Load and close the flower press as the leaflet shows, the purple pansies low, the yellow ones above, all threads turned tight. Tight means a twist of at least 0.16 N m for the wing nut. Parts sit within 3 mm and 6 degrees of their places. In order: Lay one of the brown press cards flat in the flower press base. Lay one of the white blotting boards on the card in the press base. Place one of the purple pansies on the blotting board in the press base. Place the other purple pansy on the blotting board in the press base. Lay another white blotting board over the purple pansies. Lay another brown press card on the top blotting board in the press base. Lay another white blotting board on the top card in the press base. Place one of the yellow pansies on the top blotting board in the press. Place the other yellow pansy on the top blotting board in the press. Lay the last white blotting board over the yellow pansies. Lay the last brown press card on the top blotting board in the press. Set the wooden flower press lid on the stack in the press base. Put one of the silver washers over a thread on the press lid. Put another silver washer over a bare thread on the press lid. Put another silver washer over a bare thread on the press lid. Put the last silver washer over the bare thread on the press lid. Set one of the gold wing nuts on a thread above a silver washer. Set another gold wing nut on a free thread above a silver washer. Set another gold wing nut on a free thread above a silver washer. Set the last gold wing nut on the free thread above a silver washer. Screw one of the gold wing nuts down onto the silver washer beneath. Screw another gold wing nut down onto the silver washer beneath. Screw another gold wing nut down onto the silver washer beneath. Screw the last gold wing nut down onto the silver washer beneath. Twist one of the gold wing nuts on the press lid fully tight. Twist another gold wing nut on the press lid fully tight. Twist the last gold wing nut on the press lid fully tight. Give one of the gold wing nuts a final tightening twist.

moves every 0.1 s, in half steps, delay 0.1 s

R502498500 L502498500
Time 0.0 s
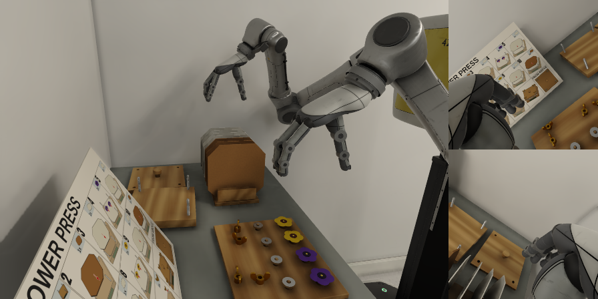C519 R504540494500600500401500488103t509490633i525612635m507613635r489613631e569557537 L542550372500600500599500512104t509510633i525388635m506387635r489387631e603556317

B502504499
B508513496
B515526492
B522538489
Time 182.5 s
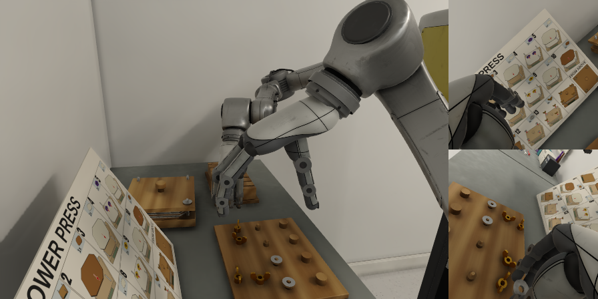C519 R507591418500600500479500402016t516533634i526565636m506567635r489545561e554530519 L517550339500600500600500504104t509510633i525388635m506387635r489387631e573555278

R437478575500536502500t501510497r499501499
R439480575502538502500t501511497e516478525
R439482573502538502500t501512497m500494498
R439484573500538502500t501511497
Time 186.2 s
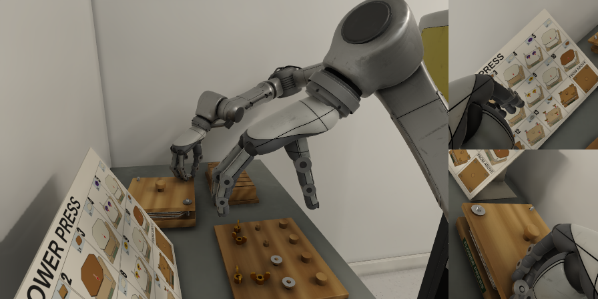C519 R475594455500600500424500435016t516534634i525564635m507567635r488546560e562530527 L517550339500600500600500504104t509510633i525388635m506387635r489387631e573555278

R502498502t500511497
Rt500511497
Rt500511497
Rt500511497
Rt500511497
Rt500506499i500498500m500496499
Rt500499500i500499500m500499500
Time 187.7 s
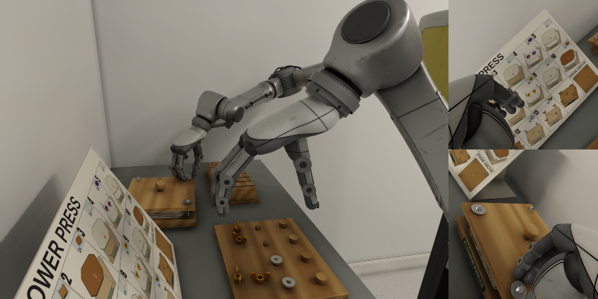C519 R475594456500600500424500435028t515528634i526572635m507573635r488546560e562530527 L517550339500600500600500504104t509510633i525388635m506387635r489387631e573555278

hold
R502496498
R502492498m500499500
R502484500r500499502
R502474500r500499505
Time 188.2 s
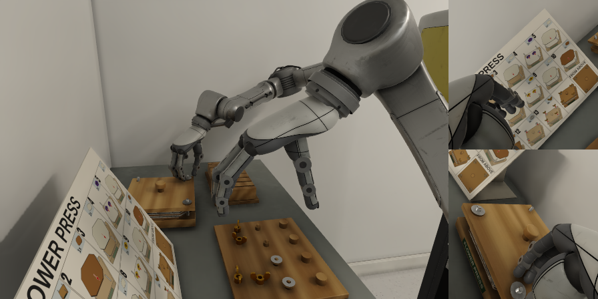C519 R475593455500600500424500435028t515528634i526572635m507573635r488546560e562529527 L517550339500600500600500504104t509510633i525388635m506387635r489387631e573555278

R502462500r501497507
R511466487500496500500r501498507
R528480464502488500500r500499506
R546492439500478500500
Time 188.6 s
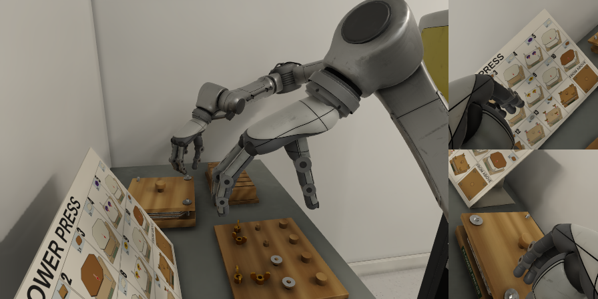C519 R478587452500600500426500432027t515528634i526572635m507573635r489543569e562527528 L517550339500600500600500504104t509510633i525388635m506387635r489387631e573555278

R555496424500472500500r500500502
R562498417500468500500e481504481
R564498413500466500500e476502478
R564500413500468498500
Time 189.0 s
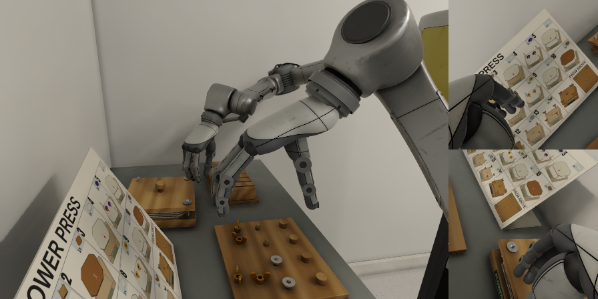C519 R490587435499600501443500418027t515528634i526572635m507573635r489543571e558528525 L517550339500600500600500504104t509510633i525388635m506387635r489387631e573555278

R564502413500468498500
R564504413500466500500
R564506415500466500500
R562506415498468498500
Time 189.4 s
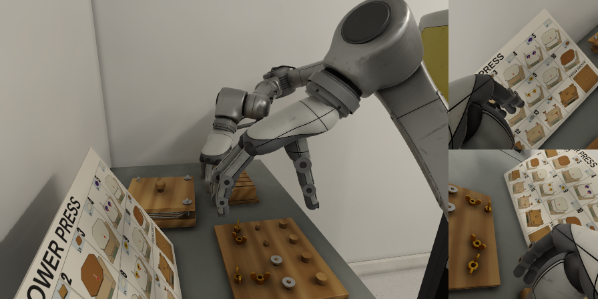C519 R503588417499600501465501406027t515528634i526572635m507573635r489543571e553531517 L517550339500600500600500504104t509510633i525388635m506387635r489387631e573555278

R562508415498468498500
R564510413500468500500
R564514415500468500500
R562514415498468500500
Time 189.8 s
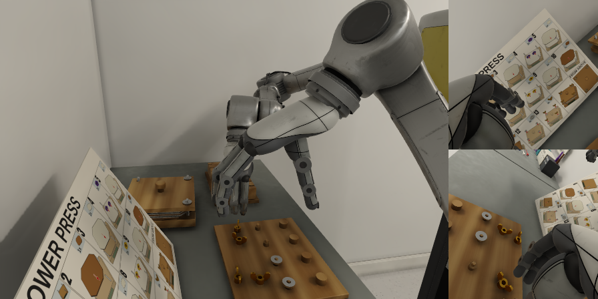C519 R516591399499600501488501401027t515528634i526572635m507573635r489543571e546535506 L517550339500600500600500504104t509510633i525388635m506387635r489387631e573555278

R562518415498468498500
R559520422500470498500
R551518432500472500500
R542516447500478500500
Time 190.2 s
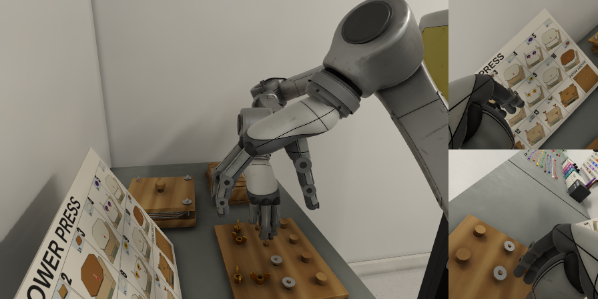C519 R527595382500600501510501400027t515528634i526572635m507573635r489543571e540540492 L517550339500600500600500504104t509510633i525388635m506387635r489387631e573555278

R530510464498486500500
R517504479498492500500
R508500493
hold
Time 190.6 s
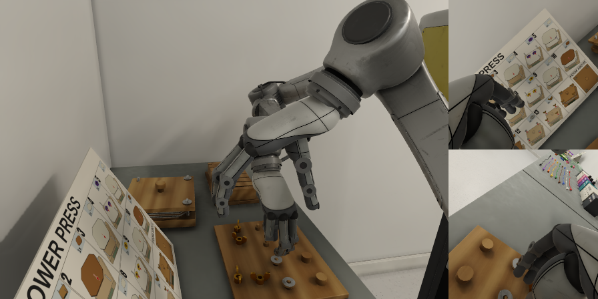C519 R531596376500600500517500402027t515528634i526572635m507573635r489543571e539541487 L517550339500600500600500504104t509510633i525388635m506387635r489387631e573555278

hold
hold
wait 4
R502512504
R502526504500498500500
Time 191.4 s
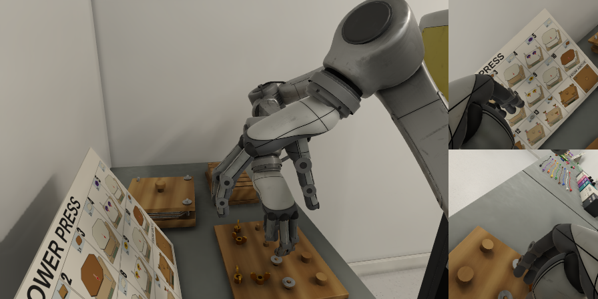C519 R531597377500600500517500401027t515528634i526572635m507573635r489543571e539542487 L517550339500600500600500504104t509510633i525388635m506387635r489387631e573555278

R502534504
R502538502
R502534502
R502526502
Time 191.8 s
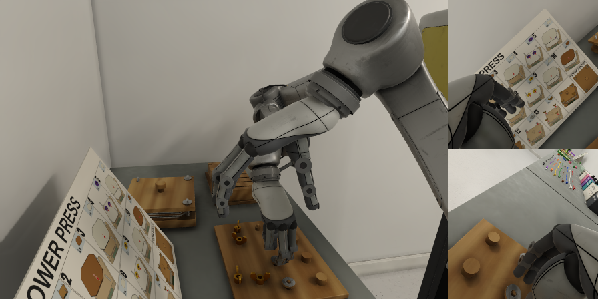C519 R531604377500600500518500402027t515528634i526572635m507573635r489543571e541546487 L517550339500600500600500504104t509510633i525388635m506387635r489387631e573555278

R502512502
hold
hold
Rt500501500i500498500m500498500
Rt501505500i500495500m500495500
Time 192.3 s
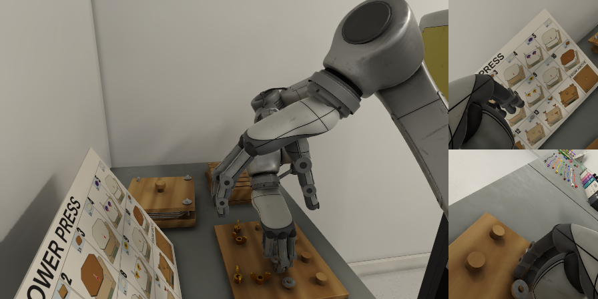C519 R531607377500600500518500402027t515529634i526572635m507572635r489543571e542546487 L517550339500600500600500504104t509510633i525388635m506387635r489387631e573555278

Ri500495500m500495500
Rt501504500i500495500m500495500
Rt500499500i500495500m500499500
Rt500501500i500499500m500499500
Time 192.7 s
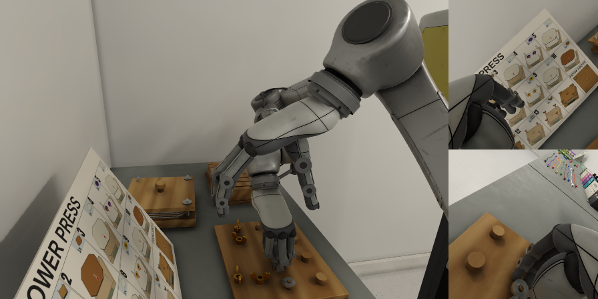C519 R531607377500600500518500402019t515531634i526566636m507568636r489543571e542546487 L517550339500600500600500504104t509510633i525388635m506387635r489387631e573555278

Rt501506499i499499499m500497499r500500499
Rt501512497i499497499m500495498r500500497
Rt501509498i499497499m500496498
R500484500t501509498i500496499m500495498r500500497
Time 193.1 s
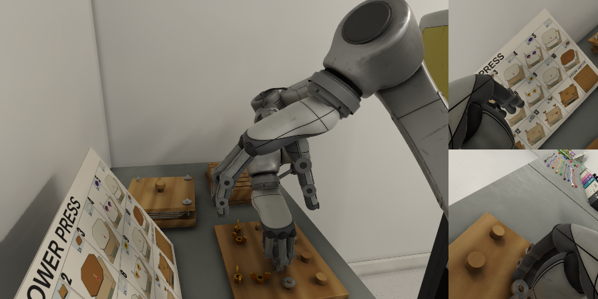C519 R531607377500600500518500402017t516533634i525566636m507567636r489543569e542546487 L517550339500600500600500504104t509510633i525388635m506387635r489387631e573555278

R496466502500502500500t501508498r500500497
R477452512500510500500t501508498r500500497
R453444521500518500500t501508498i499496499r500500497
R432442531500526500500
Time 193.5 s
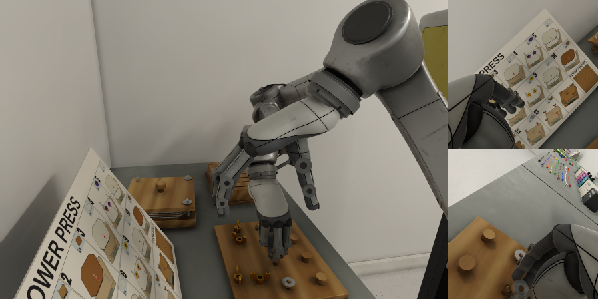C519 R526598379500600500511500401017t516533634i526565635m507567635r489543565e540542489 L517550339500600500600500504104t509510633i525388635m506387635r489387631e573555278

R420444536500530500500t501508498r500501497
R412448536500532500500
R409456539500532500500e493466519
R407464539500534502500t501509498r500501499e493470513
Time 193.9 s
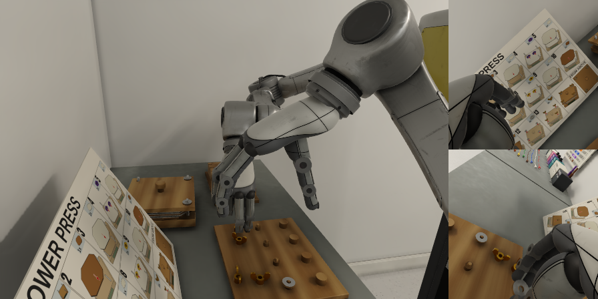C519 R508588387501600500489500401017t516533634i526565635m507567635r489544562e539534494 L517550339500600500600500504104t509510633i525388635m506387635r489387631e573555278

R403472541500534502500t501508498r500502499
R403484543500534500500
R401488543500534502500t501510498m499494498r500501499
R403494541500532502500t501511497i499495499m499493498
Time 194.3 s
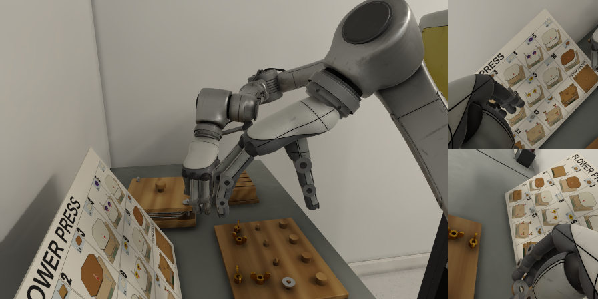C519 R487584395501600500464500407017t516533634i526565635m507567635r489546561e538531496 L517550339500600500600500504104t509510633i525388635m506387635r489387631e573555278

R403498541500532502500t501512497
R401500541500532502500t501511497i499495498
R401500541502532502500t501511497m500493497
R401502541502532502500t501511497
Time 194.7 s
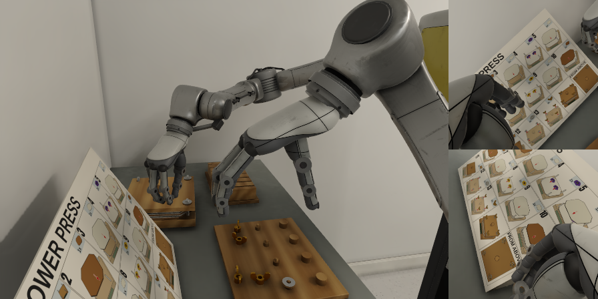C519 R465584404501600500444501417015t516534634i525564635m506567636r489546560e536530492 L517550339500600500600500504104t509510633i525388635m506387635r489387631e573555278

R403502541500532502500t500511497i500497499
R412502536500530504500t500511497
R426504531500526504500t500511497e483492461
R445502522500518502500t500511497
